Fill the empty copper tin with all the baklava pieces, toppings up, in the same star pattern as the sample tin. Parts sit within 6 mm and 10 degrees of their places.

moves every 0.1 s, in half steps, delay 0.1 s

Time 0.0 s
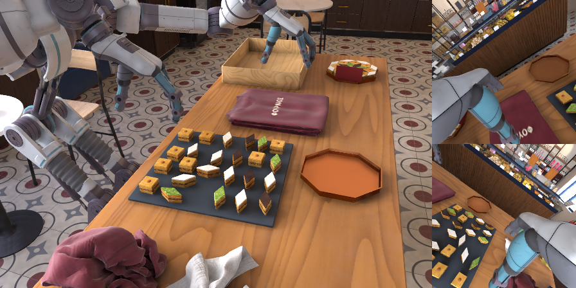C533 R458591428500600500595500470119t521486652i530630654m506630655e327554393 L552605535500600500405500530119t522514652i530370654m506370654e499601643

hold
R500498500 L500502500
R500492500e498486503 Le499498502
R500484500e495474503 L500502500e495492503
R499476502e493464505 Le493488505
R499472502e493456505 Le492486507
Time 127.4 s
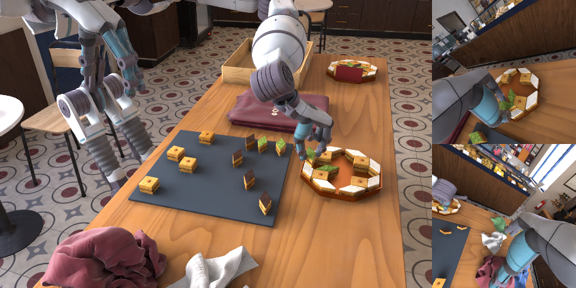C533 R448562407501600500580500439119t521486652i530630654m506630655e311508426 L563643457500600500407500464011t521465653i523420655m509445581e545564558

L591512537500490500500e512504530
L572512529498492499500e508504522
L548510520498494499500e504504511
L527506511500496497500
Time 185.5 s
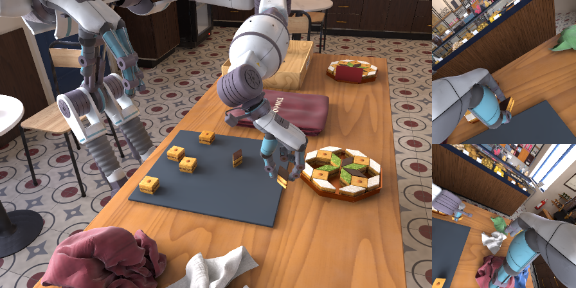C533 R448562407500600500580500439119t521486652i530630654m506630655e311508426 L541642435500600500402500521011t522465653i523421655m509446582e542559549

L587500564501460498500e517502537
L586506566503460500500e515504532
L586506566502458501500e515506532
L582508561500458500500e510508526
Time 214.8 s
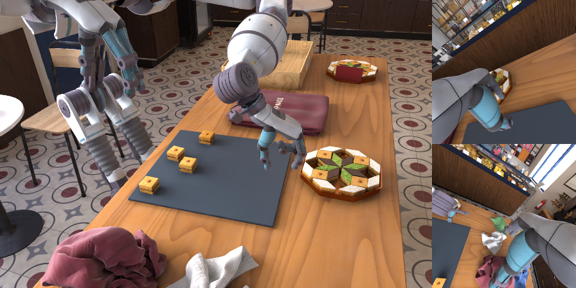C533 R448562407500600500580500439119t521486652i530630654m506630655e311508426 L537642444501600500400501507030t521477654i522407654m509446592e543559551

L433498503499538502500e507490513
L432500505500538503500
L433500503500540500500
L432500502500540500500
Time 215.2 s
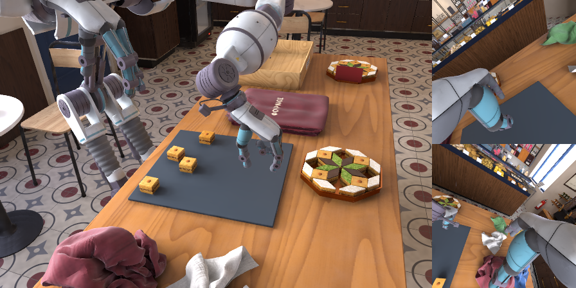C533 R448562407500600500580500439119t521486652i530630654m506630655e311508426 L525642445501600500405501531030t521477654i522407654m509446592e544557554

L432500502499538502500e503492505
L432500502500538503500e502490504
L433500503502540501500e502494504
L432500502500540500500e502494501
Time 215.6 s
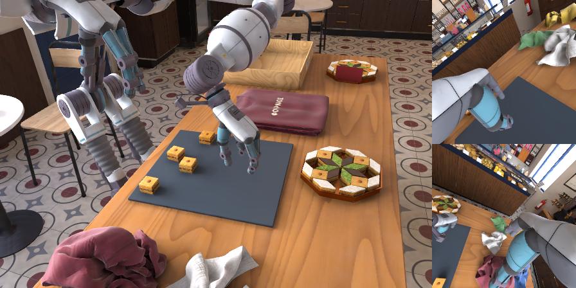C533 R448562407500600500580500439119t521486652i530630654m506630655e311508426 L511643445501600500417501556030t521477654i522407654m509446592e545556555

L432502502499538502500e500494500
L432500502499538502500
L435498502500540500500
L432504505502540501500
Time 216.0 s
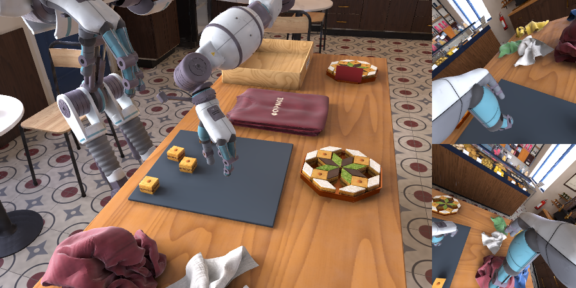C533 R448562407500600500580500439119t521486652i530630654m506630655e311507426 L495642445501600499439501579030t521477654i522407654m509446592e545554555

L433502503502538501500e496492489
L432502502500538503500e496490489
L432502502499540502500e494492488
L433502503500540500500e494492488
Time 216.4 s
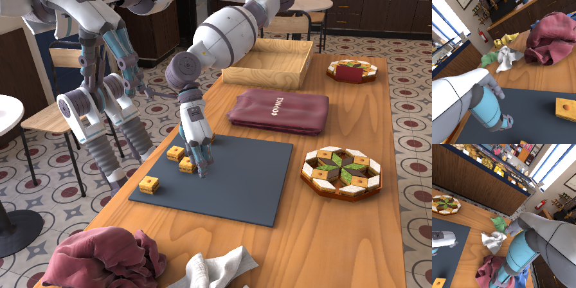C533 R448562407500600500580500439119t521486652i530630654m506630655e311507426 L481643446501600500463500593030t521477654i522407654m509446592e544553552

L432504505500540500500e491492483
L433504503502538501500
L435506502500538503500
L433506500499540502500
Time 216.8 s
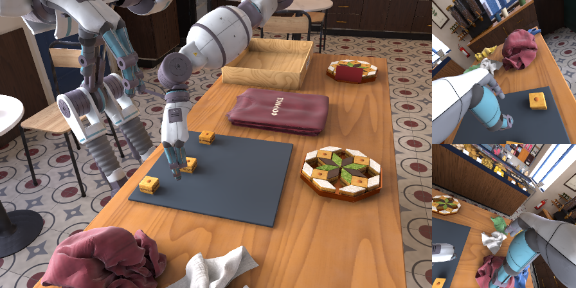C533 R448562407500600500580500439119t521486652i530630654m506630655e311507426 L468644446501600500490500600030t521477654i522407654m509446592e542551549

L432510502500540500500e486490473
L436510503502538501500e482480468
L443510503502538501500e481478469
L458508502502532501500e484480475
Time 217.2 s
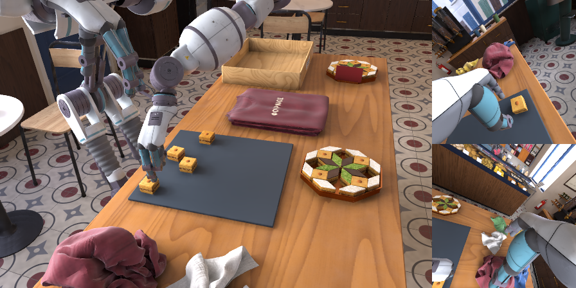C533 R448562407500600500580500439119t521486652i530630654m506630655e311507426 L454646447501600500518500598030t521477654i522407654m509446592e539549543

L469506501499524502500e488484483
L483506502499514502500e493492489
L492500501e497494495
L496502502502502501500e498498496
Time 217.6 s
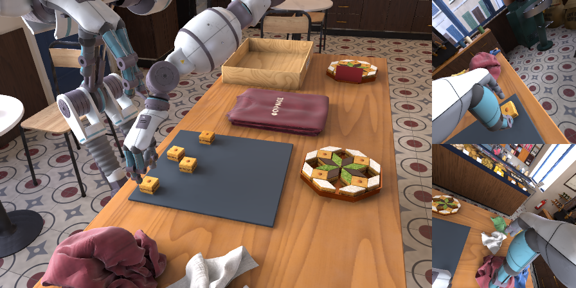C533 R448562407500600500580500439119t521486652i530630654m506630655e311507426 L447647447501600499535500594030t521477654i522407654m509446592e536546539

hold
hold
hold
hold
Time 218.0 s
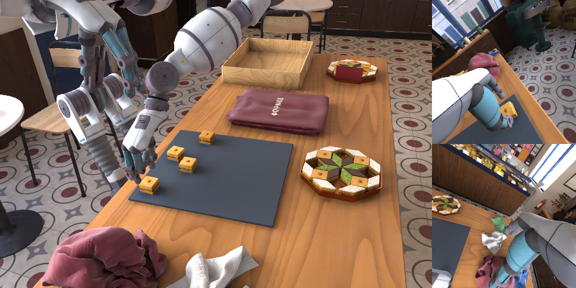C533 R448562407500600500580500439119t521486652i530630654m506630655e311508426 L447647447500600500536500593030t521477654i522407654m509446592e536545538

L501514498500498500500
L500528497500496500500
L500536497
L500534497t500498499i500501500
L500524500t500494499i500504500
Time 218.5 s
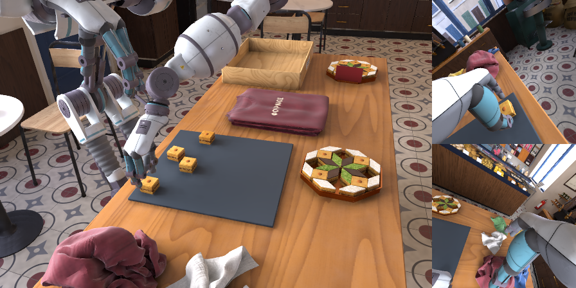C533 R448562407500600500580500439119t521486652i530630654m506630655e311508426 L447652446500600500535500594030t521477654i522407654m509446592e536550538

L499516502
Lt500496500i500504500
Lt500497500i500504500
Li501504500
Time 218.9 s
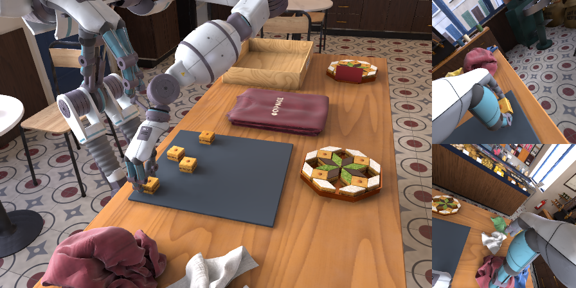C533 R448562407500600500580500439119t521486652i530630654m506630655e311508426 L447655446500600500535500594023t521471653i522410654m509446592e536554538

L500496500t500501500i500499500
L500484500t500498500i500502500
L500470500t500495499i500505499m500500496e500470500
L500454500e500456500
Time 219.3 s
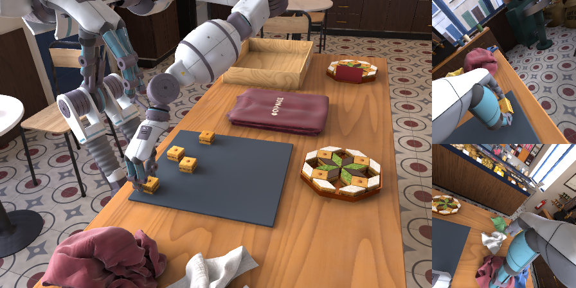C533 R448562407500600500580500439119t521486652i530630654m506630655e311508426 L447654446500600500535500594022t521471653i522411655m509446592e536553538

L504448501t500495499i501506499m500500496e502450504
L525460504500496500500m500500496e511462519
L548478508500492500500m500500496
L574490513500488500500m500500496
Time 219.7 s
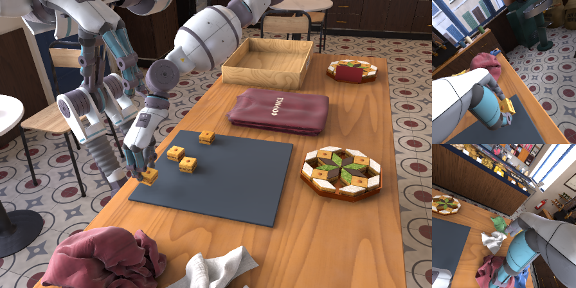C533 R448562407500600500580500439119t521486652i530630654m506630655e311507426 L448645447500600500534500594020t521470653i522413654m509446587e537544540

L592494517502484501500m500500496
L605492520500484500500e534482566
L607494519500484500500e532480566
L610496519501484498500m500499498e529482567
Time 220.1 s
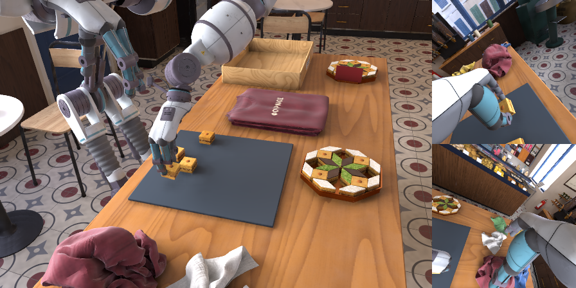C533 R448562407501600500580500439119t521486652i530630654m506630655e311508426 L466643450500600500524500597020t521470653i523413654m509446582e543542551

L612498518501482498500e526486567
L610500519501482498500e524486566
L609502521500484500500e521488563
L610500519500484500500e518488561
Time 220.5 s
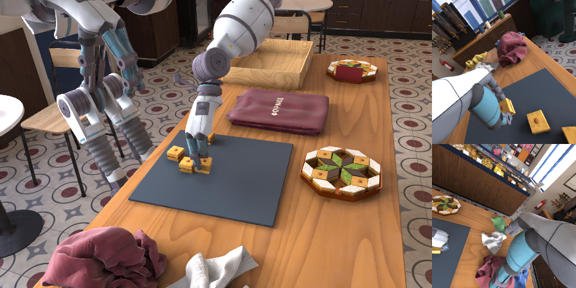C533 R448562407501600500580500439119t521486652i530630654m506630655e311508426 L488642454500600500512500599021t521470653i523413654m509445581e549539565

L610498519501484498500e515486555
L609502521501482498500e511488547
L609504521501482498500
L610500519500484500500
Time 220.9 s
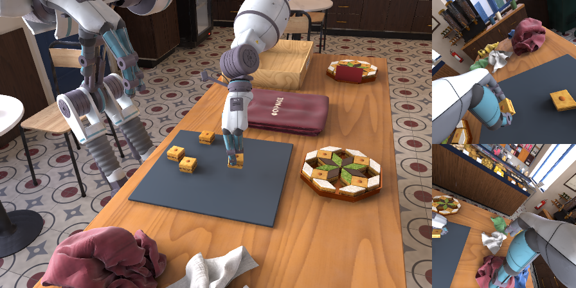C533 R448563407500600500580500439119t521486652i530630654m506630655e311508426 L510643458500600500501500600021t521470653i523413654m509445581e552537577

L610500519500484500500
L610502519501484498500e505492535
L609502521501484498500e503490531
L607502519501482498500e503492528
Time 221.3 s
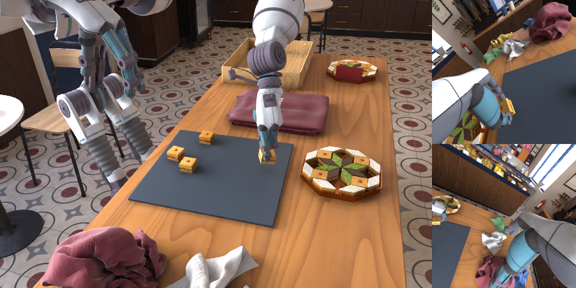C533 R448562407501600500580500439119t521486652i530630654m506630655e311508426 L533643462500600500489500599021t521470653i523413654m509445581e554535586

L609502518500482500500e503496525
L610504519500484500500e506520531
L612502520500484497500e507530536
L611508522501482498500e506532528
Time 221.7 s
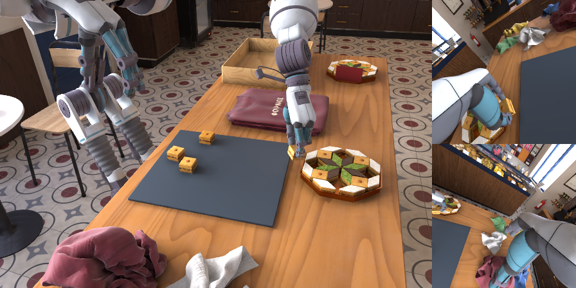C533 R448562407501600500580500439119t521486652i530630654m506630655e311508426 L555643466500600500477500597021t521470653i523413654m509445581e554535592

L607506519500482500500e503518515
L602510517500484500500e502514507
L591510514500484497500e501510506
L570510512500486497500e501512498
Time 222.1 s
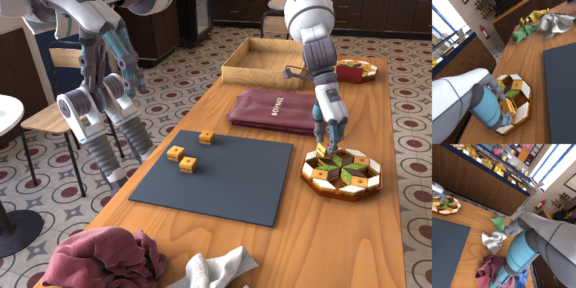C533 R448562407500600500580500439119t521486652i530630654m506630655e311508426 L577644471499600500466500594021t521470653i523413654m509445581e555540596

L549508509501490498500e500508500
L529504505500494500500e500504500
L514500501
Lt501495499
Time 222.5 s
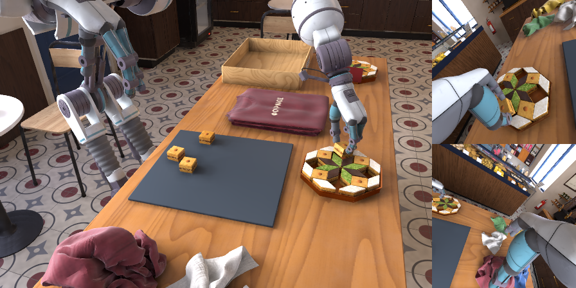C533 R448562407500600500580500439119t521486652i530630654m506630655e311508426 L588646473500600500459499591021t521470653i523413654m509445581e555542596

L500500500
hold
hold
hold
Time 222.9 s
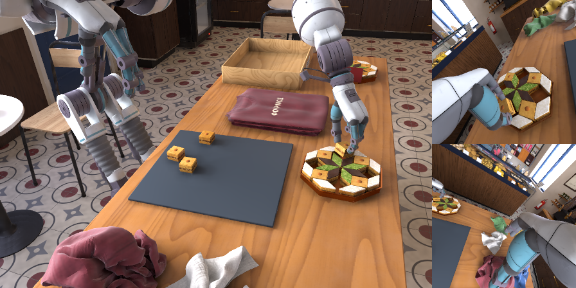C533 R448562407500600500580500439119t521486652i530630654m506630655e311508426 L589646473500600500459500591021t522470653i523413654m509445581e555542596

L498500499501500496500
L496500499502498491500
L491502498506498487500
L491502498505498484500e499502494
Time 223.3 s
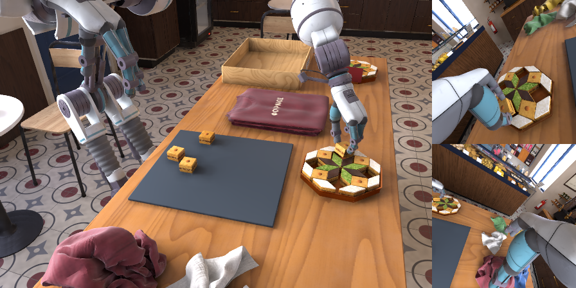C533 R448562407500600500580500439119t521486652i530630654m506630655e311508426 L588646473503600501458500591021t522470653i523413654m509445580e555541595

L490504497505500484500e500512500
L493504499504500485500e502518501
L494504498503500487500
L497502498503498490500
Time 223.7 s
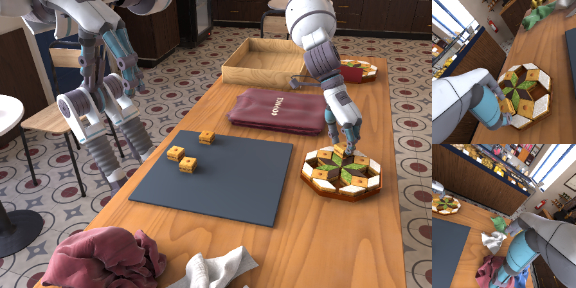C533 R448563407500600500580500439119t521486652i530630654m506630655e311507426 L587647473514599505458501591021t522470653i523413654m509445580e555543595

hold
hold
hold
hold
hold
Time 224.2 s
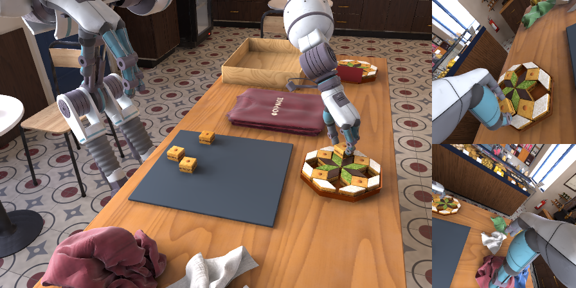C533 R448562407500600500580500439119t521486652i530630654m506630655e311508426 L587647472517598507457502590021t522470653i523413654m509445581e555543594

L499500502500502500500
L499502502500504500500
L499504502
L499508502
L500510500
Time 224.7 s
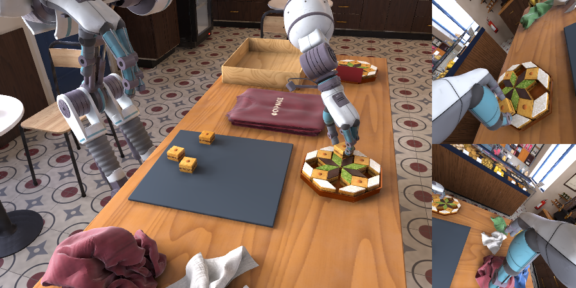C533 R448562407500600500580500439119t521486652i530630654m506630655e311508426 L587648473518598506459502591021t522470653i523413654m509445580e555544594

L500510500
L500508500
L500506500t500496500i500504500
Lt500499500i500501500
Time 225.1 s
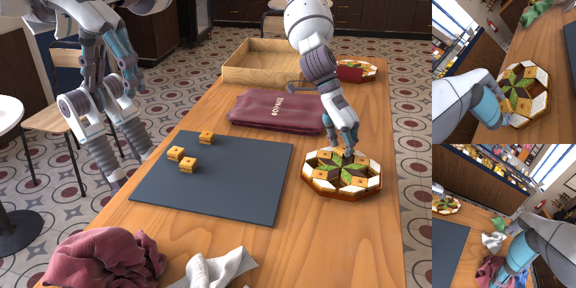C533 R448562407500600500580500439119t521486652i530630654m506630655e311508426 L586650473517598506459502591021t522470653i523413654m509445581e555545594

Lt500501500i500499500
hold
Lt500501500i500499500
Lt500501500i500499500
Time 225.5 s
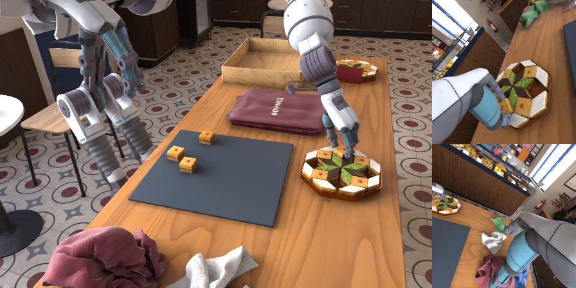C533 R448562407500600500580500439119t521486652i530630654m506630655e311508426 L587650473518598506459502591023t521471653i522412655m509445581e555545594

Lt500503500i500498500m500501505
Lt500503500i500498500m500500507
Lt500503500m500500508
Lm500500507
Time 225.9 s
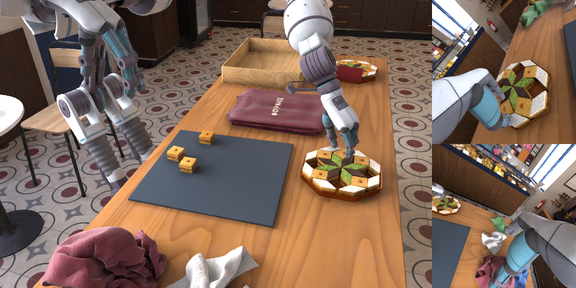C533 R448562407500600500580500439119t521486652i530630654m506630655e311508426 L587650473518598506459502591025t521473653i522410655m509446585e555545594

Lm500500505
hold
Li499499500m500500502
hold
hold
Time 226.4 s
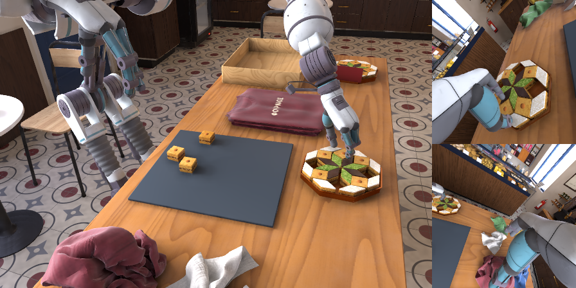C533 R448562407500600500580500439119t521486652i530630654m506630655e311508426 L587650473518598506459502591027t521475653i522409655m509446593e555545594

L500488500
L497478500500502500500t500502500i500499500
L476474498499506502500
L449482500500510503500i500499500e500482510
L423486500500514503500i500499500e499480507
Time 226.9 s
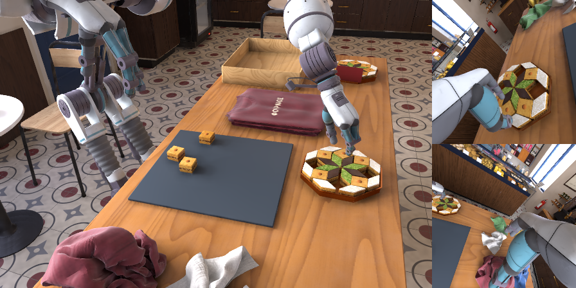C533 R448562407500600500580500439119t521486652i530630654m506630655e311508426 L585647473517598506460502592029t521476653i522408655m509446593e555543595

L407486497501518506500
L394488497501520506500
L387490497501522506500e499488504
L384494497501522506500e500492497
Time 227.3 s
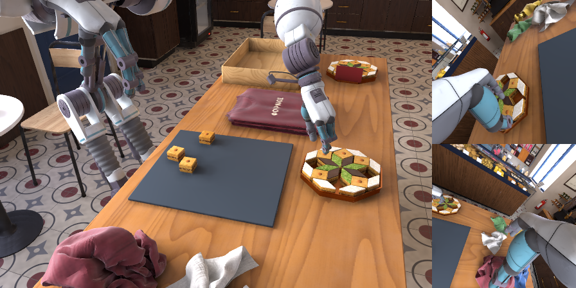C533 R448562407500600500580500439119t521486652i530630654m506630655e311508426 L567644472516599504471501596030t521477653i522407655m509446593e555540597

L386496496499520507500e499494492
L385502500501520508500e498500486
L386496498499520507500e498496486
L384500497501522506500
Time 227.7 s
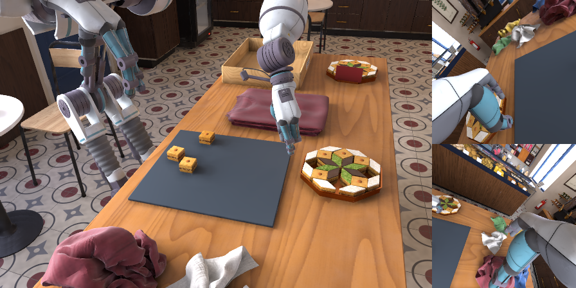C533 R448562407500600500580500439119t521486652i530630654m506630655e311508426 L543643471512599502486500599030t521477653i522407655m509446593e555539596

L384500497501522506500
L386498496501522508500
L384500497501520508500e496504466
L384502497499520507500e494504459
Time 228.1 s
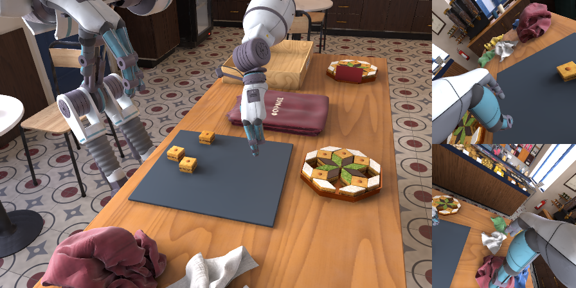C533 R448562407500600500580500439119t521486652i530630654m506630655e311508426 L520643471509600501501499600030t521477653i522407655m509446593e555540592

L384502497501520506500
L386504498501520506500
L386506498501520506500
L393510496499522507500e490516448
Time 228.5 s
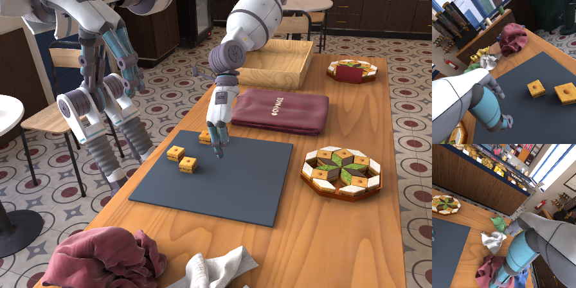C533 R448562407500600500580500439119t521486652i530630654m506630655e311507426 L496644470505600500515499599030t521477653i522407655m509446593e554542583

L403512497499520507500e487510446
L424512498501516506500e490510458
L447510499501512506500
L472508500500508503500
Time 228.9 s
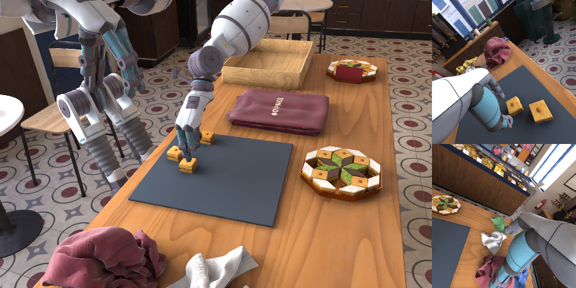C533 R448562407500600500580500439119t521486652i530630654m506630655e311507426 L476646469502600500528500596030t521477653i522407655m509446593e552545573

L487504500
L496500499499502502500
hold
hold
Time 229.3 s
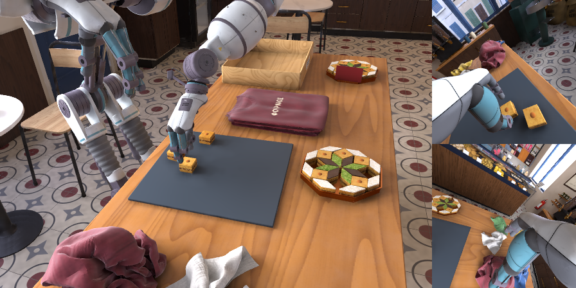C533 R448562407500600500580500439119t521486652i530630654m506630655e311507426 L472647469500600500532500595030t521477653i522407655m509446593e551546571

hold
hold
L507506495501500498500
L512514492
L508522493
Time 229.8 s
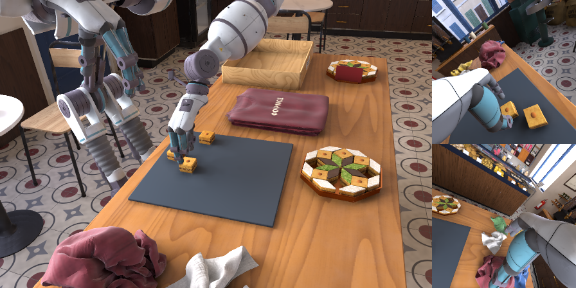C533 R448562407500600500580500439119t521486652i530630654m506630655e311508426 L472647469500600500532500595030t521477653i522407655m509446593e551546571

L502526497
L500528500
L500528500t500498500i500502500
L499522502t500495500i500505500
